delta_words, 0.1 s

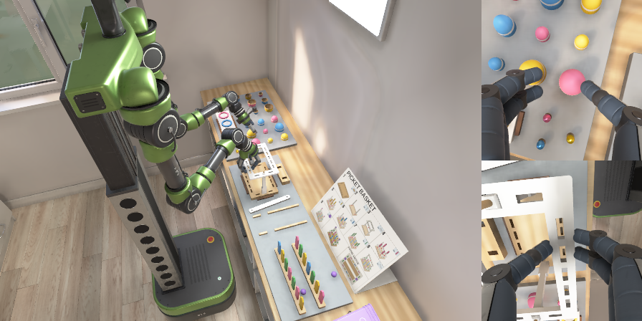R -34 1125 1048, -3 100 1, -97 -3 -26, 20, tips 0 -18 145, 12 19 146, -12 19 146. L -8 1166 1395, 39 87 29, 40 12 -91, 43, tips 0 31 145, 12 -30 146, -12 -29 146. Base. Camera 2070, -5 71 70, 100 7 0

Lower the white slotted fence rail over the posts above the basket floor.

R down 4 tipaway 0 close 15t500528487i500475488m500475488 L right 0 open 1t500500500i500500500m500500500 B500500500
